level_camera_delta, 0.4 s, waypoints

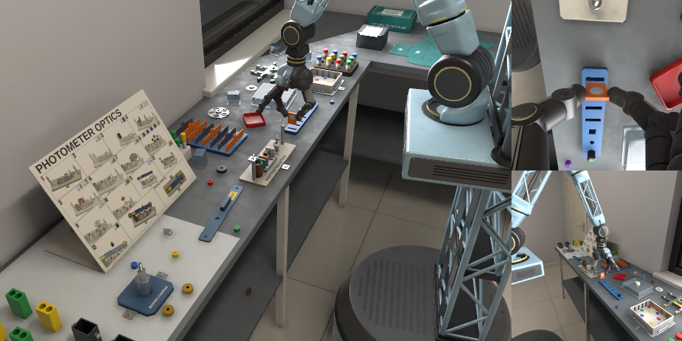R 110 813 1487, -3 100 2, -90 -4 43, 25, tips 0 -25 175, 30 105 172, 0 23 177, -30 108 170. Base. Camera 888, -1 58 82, 100 1 0

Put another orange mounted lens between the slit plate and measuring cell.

R496441490500500500485t500511497i500490505m500484495r500495503 B500500500
